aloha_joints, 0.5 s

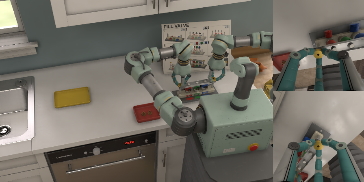R joints 108 25 -103 104 -105 97 39, 470 -87 105, 0 0 -100, -99 -13 0, 20, tips 0 -18 146, 15 8 146, -16 10 146. L joints 104 30 -97 109 -111 104 -24, 455 105 106, -1 0 -100, 35 -94 0, 20, tips 0 18 146, 15 -11 146, -16 -7 146. Torso joints 371. Base. Camera -814 535 1312, 72 -10 -69, -16 -99 -2
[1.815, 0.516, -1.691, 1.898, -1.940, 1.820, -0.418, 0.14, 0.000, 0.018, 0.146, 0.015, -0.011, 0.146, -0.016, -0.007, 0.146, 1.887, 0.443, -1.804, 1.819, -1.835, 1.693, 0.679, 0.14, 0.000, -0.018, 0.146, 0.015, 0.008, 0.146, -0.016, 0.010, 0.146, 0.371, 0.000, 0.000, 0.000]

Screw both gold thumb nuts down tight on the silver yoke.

[1.898, 0.502, -1.806, 1.887, -1.831, 1.697, -1.704, 0.04, 0.000, 0.004, 0.139, -0.002, 0.002, 0.135, 0.007, 0.000, 0.134, 1.812, 0.453, -1.699, 1.813, -1.935, 1.811, 1.948, 0.04, 0.000, -0.004, 0.139, -0.006, 0.003, 0.135, 0.002, -0.005, 0.134, 0.371, 0.000, 0.000, 0.001]
